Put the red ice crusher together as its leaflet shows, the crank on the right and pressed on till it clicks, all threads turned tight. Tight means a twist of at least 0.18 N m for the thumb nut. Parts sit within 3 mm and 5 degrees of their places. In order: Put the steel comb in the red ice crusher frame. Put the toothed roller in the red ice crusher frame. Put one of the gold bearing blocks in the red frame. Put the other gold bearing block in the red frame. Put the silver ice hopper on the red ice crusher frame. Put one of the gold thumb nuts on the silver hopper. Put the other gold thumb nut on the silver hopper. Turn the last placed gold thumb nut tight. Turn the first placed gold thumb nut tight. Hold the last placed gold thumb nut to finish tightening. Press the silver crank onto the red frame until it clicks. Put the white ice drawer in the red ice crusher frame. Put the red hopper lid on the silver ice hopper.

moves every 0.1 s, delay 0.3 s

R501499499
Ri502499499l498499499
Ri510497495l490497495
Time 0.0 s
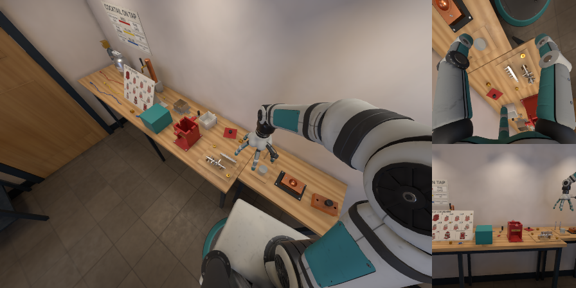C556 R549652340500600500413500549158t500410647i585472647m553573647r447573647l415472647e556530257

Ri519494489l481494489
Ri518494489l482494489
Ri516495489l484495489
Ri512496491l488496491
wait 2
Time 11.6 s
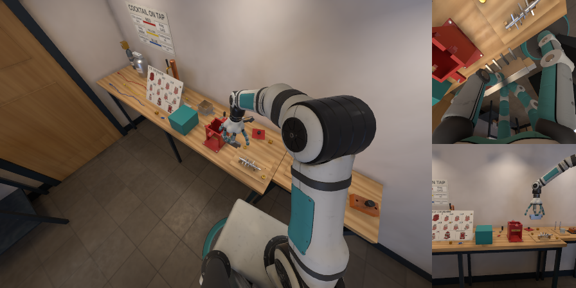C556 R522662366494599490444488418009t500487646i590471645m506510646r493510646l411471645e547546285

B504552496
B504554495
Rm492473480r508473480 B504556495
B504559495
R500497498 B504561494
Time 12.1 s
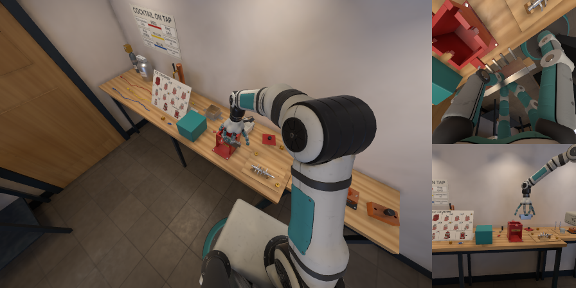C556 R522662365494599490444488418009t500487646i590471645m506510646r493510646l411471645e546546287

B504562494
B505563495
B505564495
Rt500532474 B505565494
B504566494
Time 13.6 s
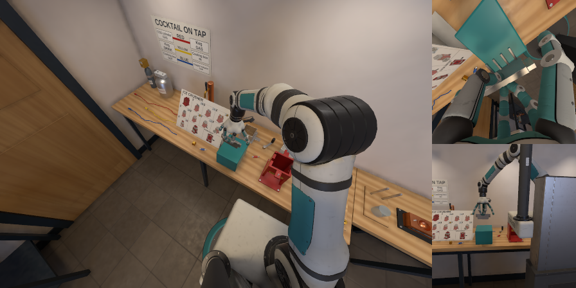C556 R523662365494599490444488418009t500487646i590471645m506510646r493510645l410471645e549546284

B504557495
B504554495
B503551496
Rt500532473m494473481r506473481 B503549496
B503546496
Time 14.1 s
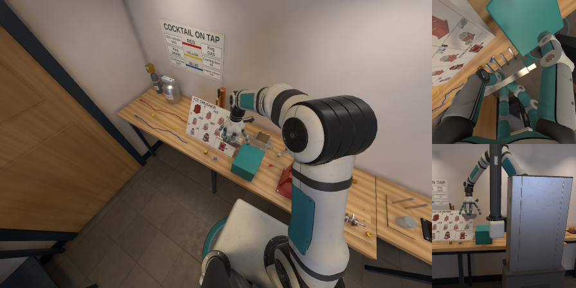C556 R523662365494599490444488418009t500487646i590471645m506510646r493510645l411471645e548546284

B503543496
B503540497
Rt500533472 B503537497
B502533497
B502529497
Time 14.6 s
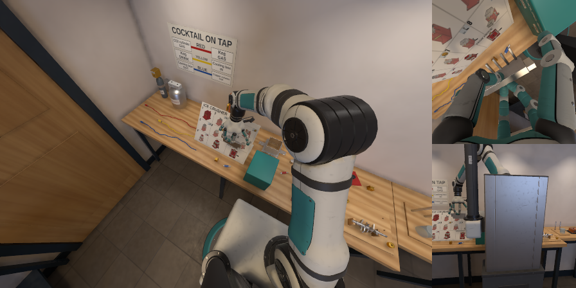C556 R523662365494599490444488418009t500487646i590471645m507510645r493510645l411471645e546546286

B502525498
B501522498
B501518498
B501514499
B501510499
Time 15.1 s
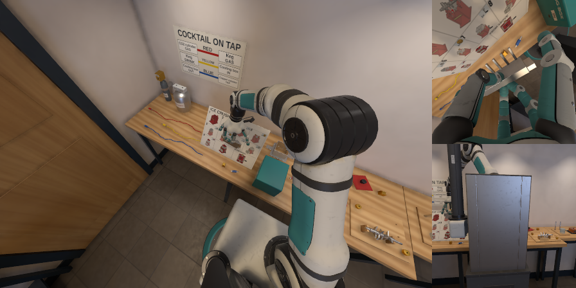C556 R523662365494599490444488418009t500487646i590471645m507510645r493510645l411471645e546546286

B500506499
hold
hold
Rm495473482r505473482
hold
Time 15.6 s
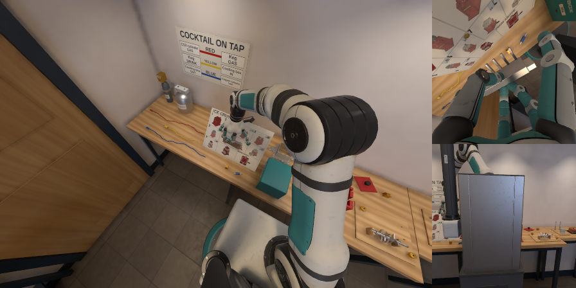C556 R523662365494599490444488418009t500487646i590471645m507510645r493510645l411471645e546545286

hold
R500499499
R501503498e500506501
R501511498e500514500
R501519498e499521501
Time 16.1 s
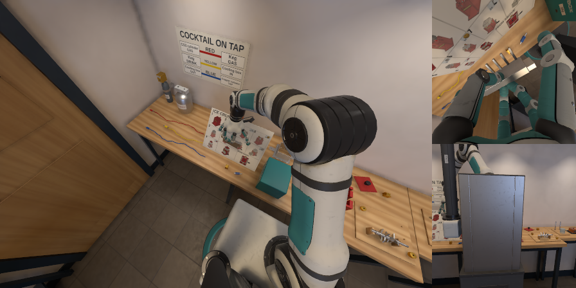C556 R522662365494599490444488418009t500487646i590471645m507510645r493510645l410471645e546546286

R500524499e499524503
R500522499e499523502
R500519498e499522501
R501517498e500521500
R501518498e500521500
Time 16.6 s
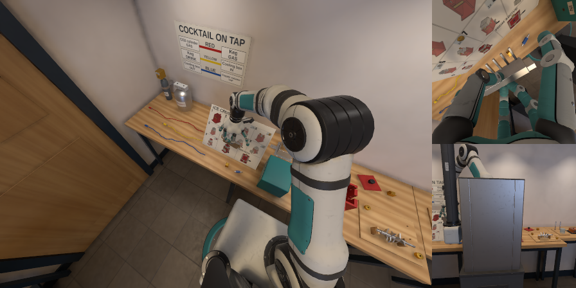C556 R522664365494599490444488418009t500487646i590471645m507510645r493510645l411471645e546546287

R501515499e500520499
R500508499e500515498
R500500499m496473482r504473482
hold
hold
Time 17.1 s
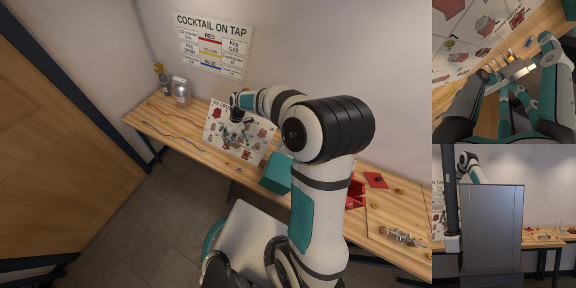C556 R522662365494599490444488418009t500487646i590471645m507510645r493510645l411471645e546546286

hold
R501498498
R506495496500504500500
R513491494500508499500
R524484490500514498500
R533479486500520497500
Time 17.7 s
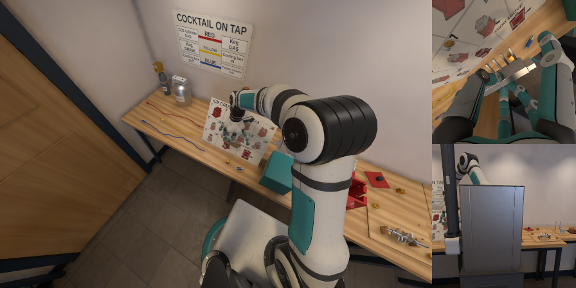C556 R523661365493599490442488419009t500487646i590471645m507510645r493510645l411471645e546545286

R541475483500526497500t500534471m497472482
R546472481500530497500
R549471480500532496500
R550470480500532496500r503473483
R550471481500531496500
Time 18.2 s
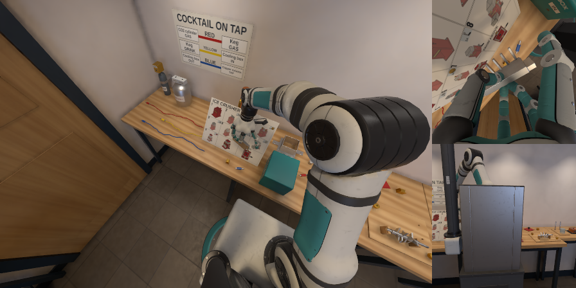C556 R539652359494600492418491444009t500487646i589471645m507510646r493510645l410471645e554537274

R550471480500531497500
R550472480501532497500
R550473480501532497500
R551478479500531497500
R552483479500531498500
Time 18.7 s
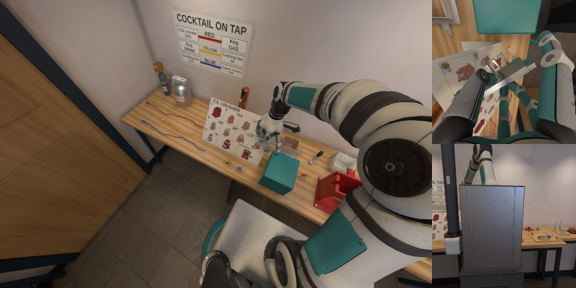C556 R568637348496600497400497505009t500487646i590471645m507510646r493510645l410471645e560531258

R554490479501532498500
R555495478501532498500m497473483r502473483
R556499478501531498500
R555502478501531498500
R555507478501532498500
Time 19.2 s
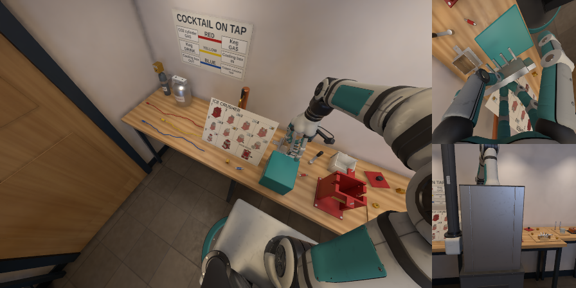C556 R596630338498600500420499560009t500487646i589471645m507510646r493510645l410471645e563529250

R555510478502532498500
R554512479502531499500
R554514479502531499500
R554515479502532499500
R553514478502532499500
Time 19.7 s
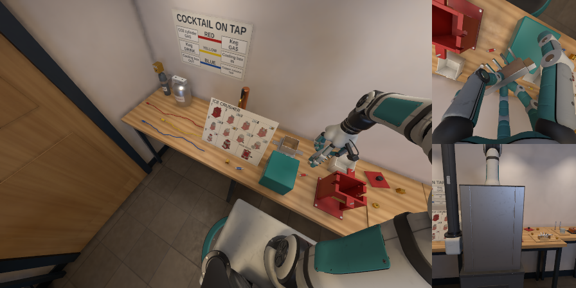C556 R622634328500600503461498592009t500487646i590471645m507510646r493510645l410471645e570530251

R553514478502531500500
R552515479503530500500
R546517482503527500500
R537519485502523500500
R526519490501516499500m498473483
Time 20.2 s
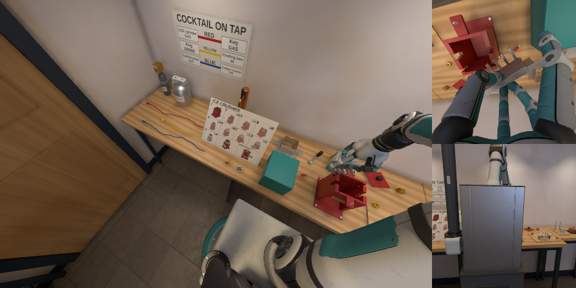C556 R653644316502600506524493597009t500487646i590471645m507510646r493510645l410471645e582534255

R515517494501509499500
R506512497500504499500
R501508498
hold
hold
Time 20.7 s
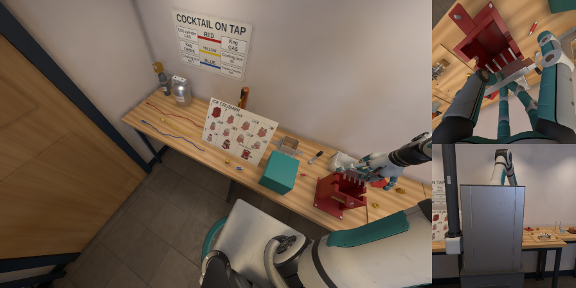C556 R666653312504600508548491587009t500487646i589471645m507510645r493510645l410471645e591538258

hold
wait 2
R499498500
R498498500
Rt500535470m499473484r501473484
R499498499
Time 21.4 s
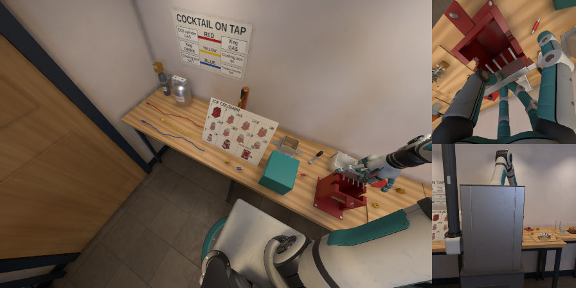C556 R666655312505600507548491587009t500487646i589471645m507510645r493510645l410471645e592538258

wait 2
R500500499500500501500
R501502499
R501503499499499502500
R501503498
R502503498498499501500
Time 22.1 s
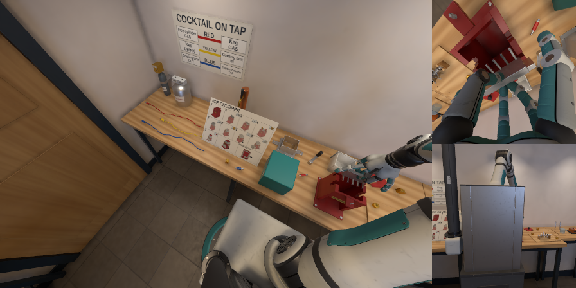C556 R666655312504600507548492587009t500487646i589471645m507510646r492510646l410471645e593539259

R502503499498499501500
R501504500
R500504499500500501500
R499503499
R499503499
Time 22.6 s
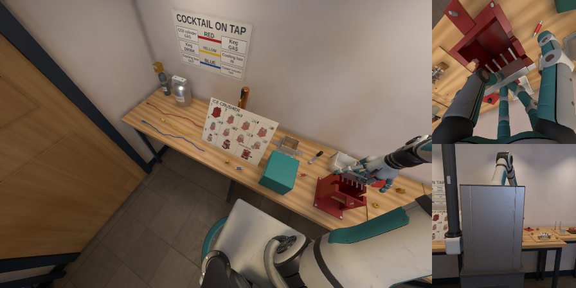C556 R667659312501600504547496588009t500487646i589471645m507510646r492510646l410471645e595541260

R499504499
R499504499
R500503499
R500503499
R499503499
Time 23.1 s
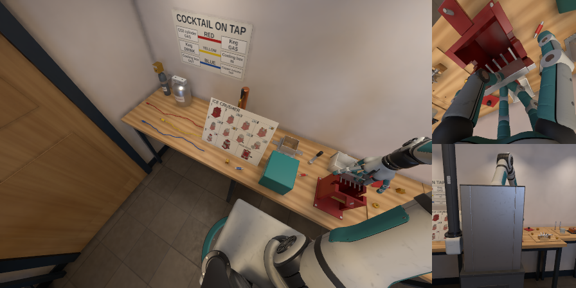C556 R667661312500600504547496588009t500487646i589471645m507510646r492510646l410471645e597542261

R499504499t500534470m500473484r500474485
R499504499
R500504499
R500503499
R500503499
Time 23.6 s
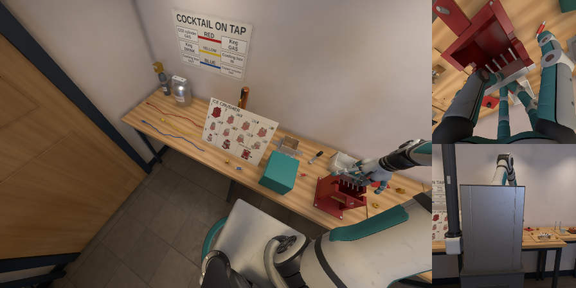C556 R667665312500600504547496588009t500487646i589471645m507510646r492510646l410471645e598543262

hold
Rt500535469m500473484r500474485
hold
hold
R500498499
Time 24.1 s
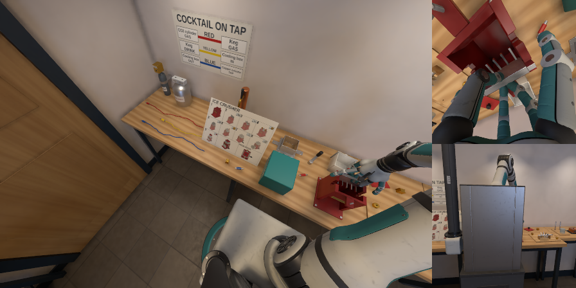C556 R667666312500600504547496588009t500487646i589471645m507510646r492509645l410471645e599543262

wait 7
R499499499t500527480m496481489r504482490
Rt500509496m500494498r500494498
Rt500499500m501500500r499500500
Rm501500500r499500500
Rt500500499m501501500r499501500
Rr499501500
Rt500497500m502503500r498503500
Rt500494500i509497495m504506500r496506500l491497495
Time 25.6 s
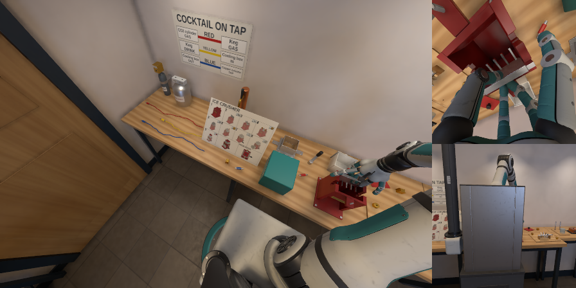C556 R667666312501600505547496588011t500485646i589471645m508510646r492510646l410471645e598543262

Ri515495491m504506500l485495491
Ri516495490m503505501r497505501l484495490
Ri514495490l486495490
Rt500499500i509497493l491497493
R500498499i506498495m501501500r499502501l494498495
